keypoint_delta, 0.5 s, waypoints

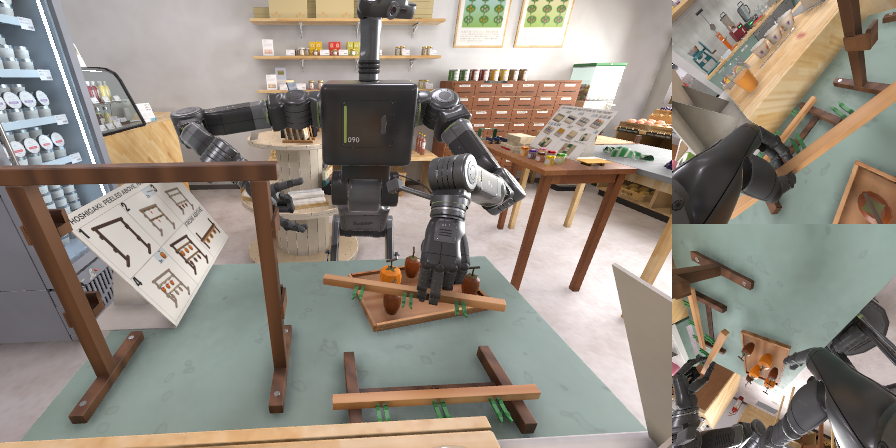R -87 271 677, 98 0 -20, 0 100 0, 96, tips 15 -12 123, 24 106 124, 6 106 126, -10 40 66, -21 39 60. L 167 356 459, 0 100 1, 30 -1 95, 10, tips 15 -33 124, 24 -58 125, 5 -58 125, -10 -41 57, -22 -41 51. Base. Camera 491, 0 43 90, 100 1 0

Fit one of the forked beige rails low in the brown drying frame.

R500500500t500500500i500500500m500499500r500500499l500500500 L472467546503500491496501518t503473489i498511495m500513494r499498499l500499500 B500500500
